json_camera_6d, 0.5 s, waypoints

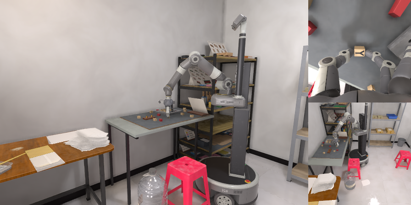R 149 130 1913, 1 97 23, 18 -22 96, 33, tips 0 -29 176, 30 125 157, 0 27 178, -30 124 157. Base. Camera 491, -1 -99 -17
{"arm": {"position": [0.149, 0.130, 1.913], "rotation": [-0.984, -0.027, 0.178, 0.179, -0.224, 0.958], "gripper": 0.033, "thumb": [0.000, -0.029, 0.176], "index": [0.030, 0.125, 0.157], "middle": [0.000, 0.027, 0.178], "ring": [-0.030, 0.124, 0.157]}, "base": [0.000, 0.000, 0.000]}

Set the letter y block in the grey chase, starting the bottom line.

{"arm": {"position": [0.149, 0.119, 1.913], "rotation": [-0.986, -0.024, 0.166, 0.167, -0.225, 0.960], "gripper": 0.014, "thumb": [0.000, -0.023, 0.175], "index": [0.030, 0.114, 0.165], "middle": [0.000, 0.020, 0.176], "ring": [-0.030, 0.113, 0.166]}, "base": [0.000, 0.000, 0.000]}
